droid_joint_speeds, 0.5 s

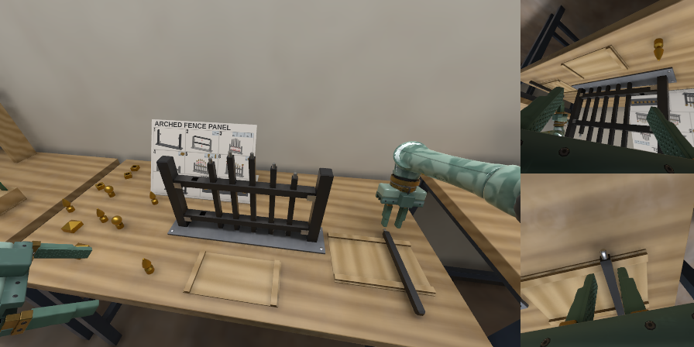R joints 92 57 -97 53 134 -107 -129, 511 -520 69, -24 10 -97, -38 -92 0, 28. L joints 67 81 -57 129 119 -57 -12, 448 224 215, 29 -65 -70, 92 40 0, 110. Torso joints 232. Base. Head -14 36. Camera 198 -22 562, 79 -20 -58, -25 -97 0

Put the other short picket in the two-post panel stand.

[-0.18, -0.01, 0.03, 0.00, -0.10, 0.21, -0.10, 0.74, 0.00, 0.00, 0.00, 0.00, 0.00, 0.00, 0.00, 0.00, 0.000, 0.000, 0.000, 0.000, 0.00, 0.00]
